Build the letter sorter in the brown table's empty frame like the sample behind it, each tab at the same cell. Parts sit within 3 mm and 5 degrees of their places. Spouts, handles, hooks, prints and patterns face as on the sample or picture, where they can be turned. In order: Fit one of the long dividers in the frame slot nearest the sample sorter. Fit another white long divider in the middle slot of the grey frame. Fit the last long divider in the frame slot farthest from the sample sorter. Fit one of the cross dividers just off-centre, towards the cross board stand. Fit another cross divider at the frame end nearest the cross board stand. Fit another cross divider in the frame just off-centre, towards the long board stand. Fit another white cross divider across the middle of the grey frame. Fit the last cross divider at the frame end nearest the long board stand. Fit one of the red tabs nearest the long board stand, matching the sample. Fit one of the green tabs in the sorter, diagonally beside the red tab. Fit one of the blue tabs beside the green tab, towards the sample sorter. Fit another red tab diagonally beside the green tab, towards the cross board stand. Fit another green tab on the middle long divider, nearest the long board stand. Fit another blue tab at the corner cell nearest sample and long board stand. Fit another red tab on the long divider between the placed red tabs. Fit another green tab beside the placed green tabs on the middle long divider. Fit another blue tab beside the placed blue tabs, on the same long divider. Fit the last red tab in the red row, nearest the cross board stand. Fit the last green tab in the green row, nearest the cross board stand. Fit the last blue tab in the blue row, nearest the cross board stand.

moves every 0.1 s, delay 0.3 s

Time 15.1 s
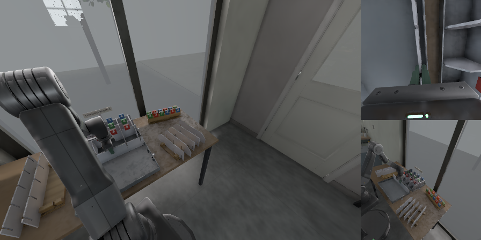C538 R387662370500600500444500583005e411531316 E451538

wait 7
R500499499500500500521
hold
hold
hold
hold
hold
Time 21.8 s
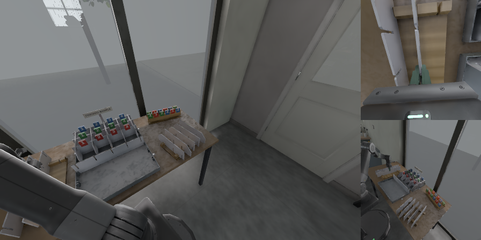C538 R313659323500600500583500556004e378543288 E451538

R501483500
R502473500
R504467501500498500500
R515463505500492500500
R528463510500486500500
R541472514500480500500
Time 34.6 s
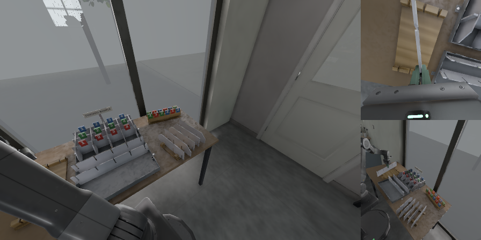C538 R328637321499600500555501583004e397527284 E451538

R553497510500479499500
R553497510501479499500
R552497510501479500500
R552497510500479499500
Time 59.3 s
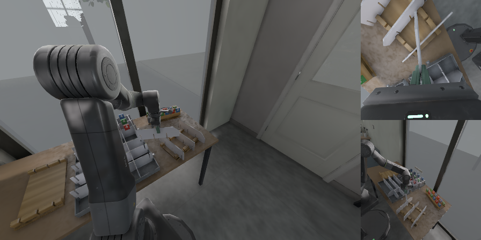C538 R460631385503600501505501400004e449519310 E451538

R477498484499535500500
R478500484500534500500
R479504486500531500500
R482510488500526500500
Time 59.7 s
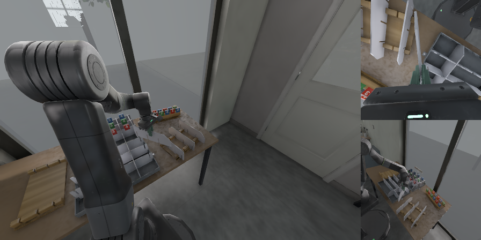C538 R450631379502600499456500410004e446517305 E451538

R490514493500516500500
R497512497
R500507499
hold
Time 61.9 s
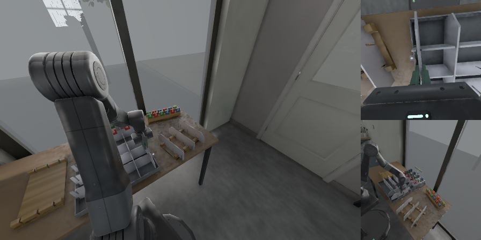C538 R441653372502600497417500444004e439523316 E451538

R501515498502500501500
R501515498
R500511498
R500505499
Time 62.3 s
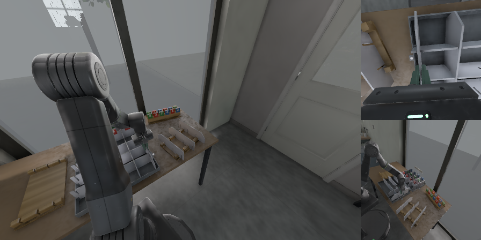C538 R441656373501600499417500444004e438524318 E451538

hold
hold
R500499499
hold
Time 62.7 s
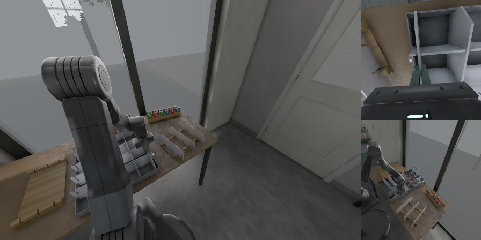C538 R441661372501600499417500444004e438525321 E451538

hold
hold
R500500499500500500521
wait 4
R500499499
R500496499
R500489499
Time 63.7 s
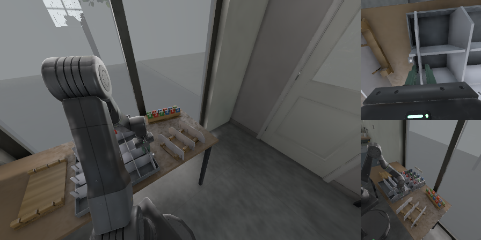C538 R441661372501600499417500444025e438526321 E451538

R500478499
R500463499
R507457503500499500500
R523467512500497500500
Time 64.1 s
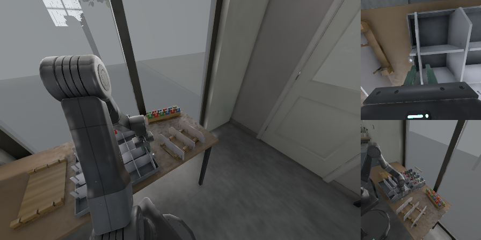C538 R441659372501600499417500444025e438525319 E451538

R538482521500495500500
R545494526500494500500
R548501527500493500500
R548504527500493500500
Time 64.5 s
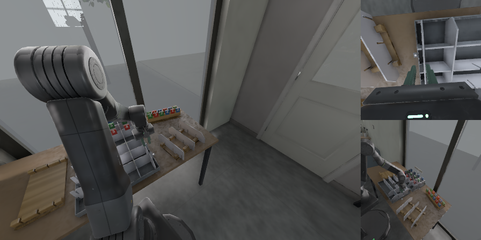C538 R445644375500600500419500442025e443519311 E451538

R547504526501493500500
R543503523501494500500
R536502519501495499500
R524501512500496499500
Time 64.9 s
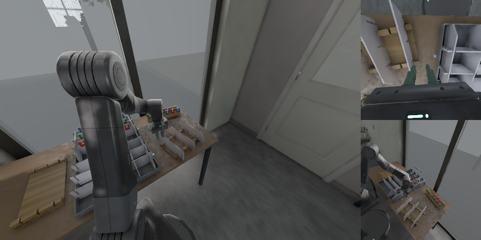C538 R466643386500600499425499434025e451523319 E451538

R512500506
R504500502
R501500500
hold
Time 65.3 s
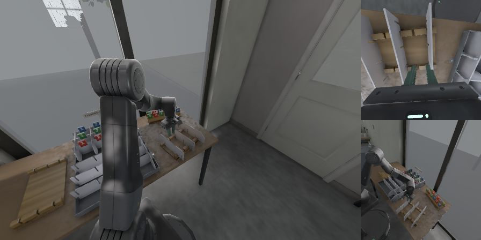C538 R481645395500600500430500428025e458528326 E451538

hold
R504499502
R511500506
R519502511
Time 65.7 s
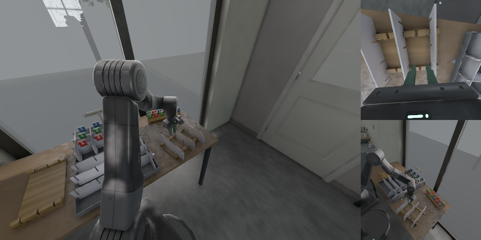C538 R482645396500600500430500428025e459529327 E451538

R525504515
R524510514
R519516511
R510521506
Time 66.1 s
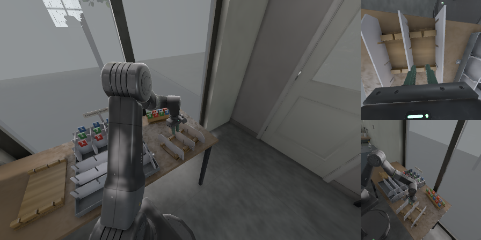C538 R489646400500600500430500428025e461530330 E451538

R504523501
R500520499
R499514499
R499507499
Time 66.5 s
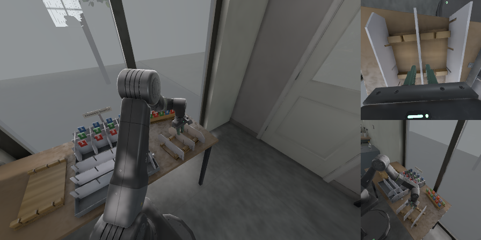C538 R495653404500600499430500428025e465537337 E451538

R500502499
hold
R500499499501500500475
hold
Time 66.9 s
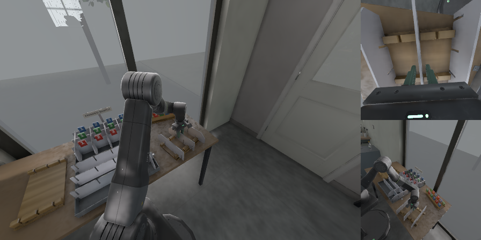C538 R495659404500600500430500428025e466540340 E451538

R499499499500500500500
hold
hold
hold
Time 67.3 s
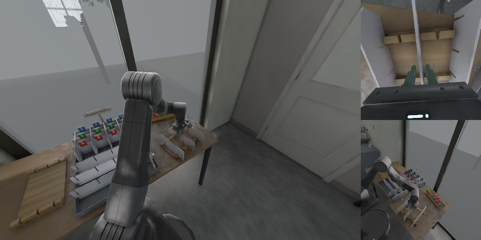C538 R496659404500600500430500428019e466539340 E451538

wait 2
R500491499
R500482499
R500472499
R499464498500499500500
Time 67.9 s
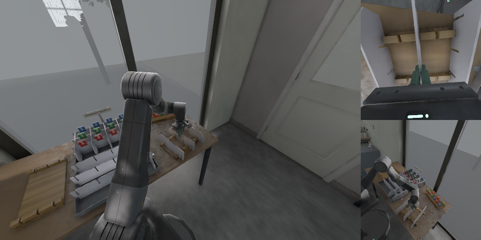C538 R495659404500600500430500428004e466539340 E451538

R492457494500494500500
R482455488500487500500
R470465480500478500500
R460478474500471501500
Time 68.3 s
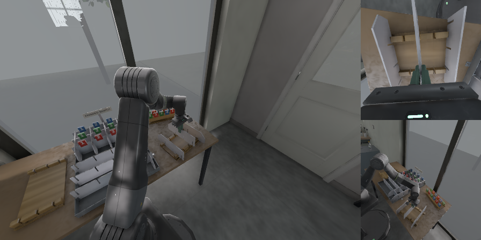C538 R495646403500600500432500427004e465535335 E451538

R454489471500467501500
R453495471500465500500
R454498471499465500500
R454498470499466501500
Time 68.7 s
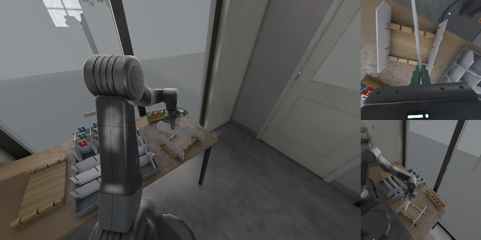C538 R481633395500600501462501408004e458525322 E451538

R454498470500466501500
R454498470500466501500
R454498470499466501500
R454498470499466501500
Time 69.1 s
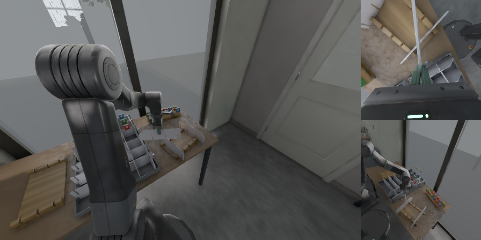C538 R461632382499600500514500401004e450519310 E451538

R454499470500466501500
R453498470500465501500
R453498470500465501500
R454498470499466500500
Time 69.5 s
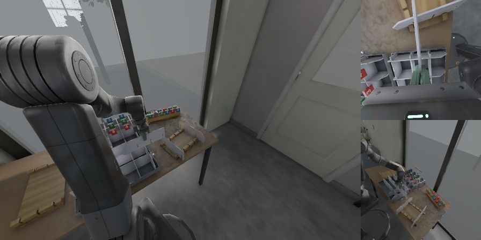C538 R441631370499600499561500421004e444515299 E451538

R454498471499466500500
R454499471499466501500
R454499471499466501500
R454498471500466501500
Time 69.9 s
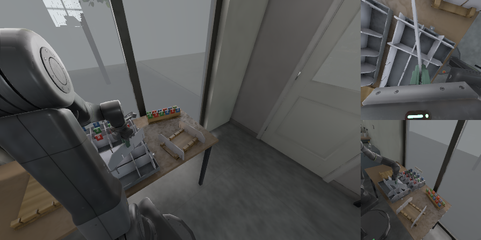C538 R421631357500600498593499463004e441513290 E451538

R454499471500466500500
R454501471499466500500
R457505474499469501500
R464509478499473501500
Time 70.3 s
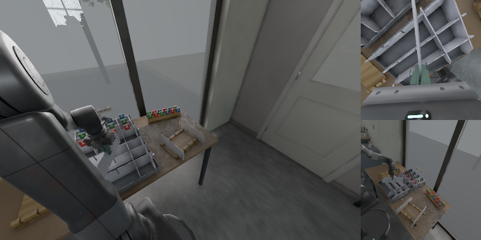C538 R401630344501600498599500514004e437512285 E451538

R479512487499484500500
R492512495500494500500
R499507500
R500502500
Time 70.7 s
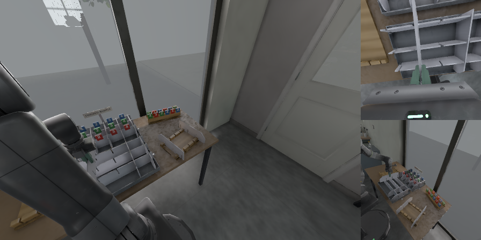C538 R384633334502600497584500555004e430513283 E451538

hold
hold
R501500500
hold
R501503500
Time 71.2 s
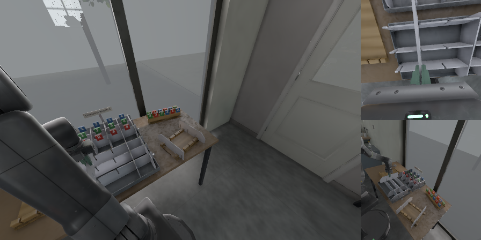C538 R383636333502600498583500556004e427514284 E451538

R502509500
R502515500
R501518500
R500519500
R500520500
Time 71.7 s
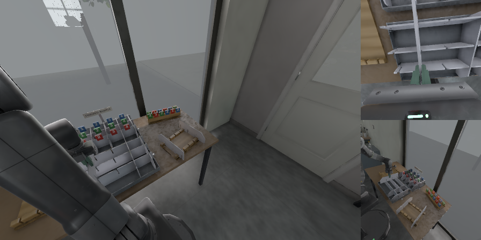C538 R384639333502600498583500556004e426515285 E451538

R500518499
R500514499
R501511500
R501509500
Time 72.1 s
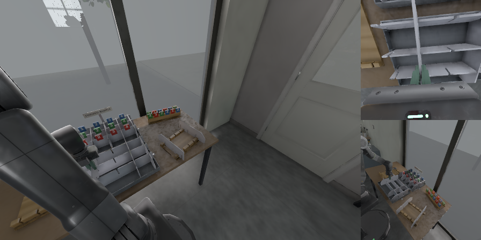C538 R384648334502600498583500556004e420517289 E451538

R500507500
R500504501
R500503501500500501500
R500504500501500501500
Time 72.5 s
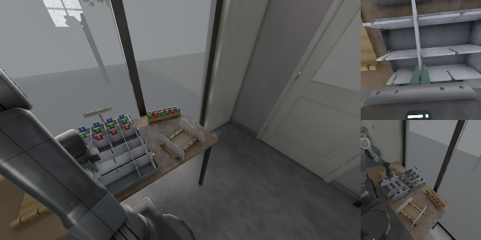C538 R383653334502600498583500556004e417519292 E451538

R501508499502500501500
R501514498502500501500
R501516498501500501500
R501513499
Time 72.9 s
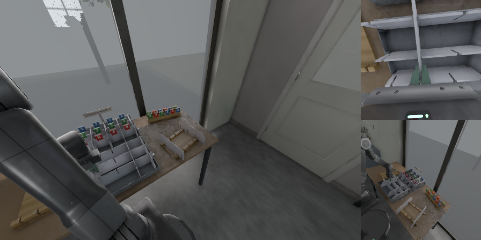C538 R383655334501600498583500556004e415520293 E451538

R501508499
hold
hold
R500499500
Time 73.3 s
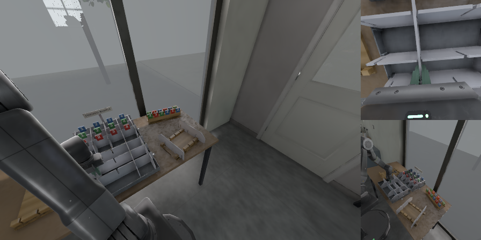C538 R384661333500600500583500556004e411522295 E451538

hold
hold
hold
R501500499500500500521
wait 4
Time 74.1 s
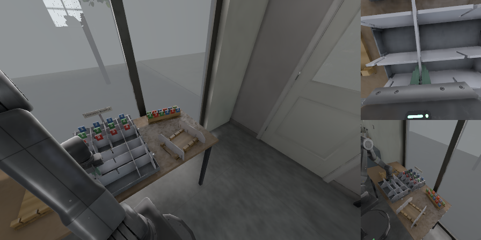C538 R383661333500600500583500556004e411522296 E451538

hold
R501499500
R501494500
R500487500
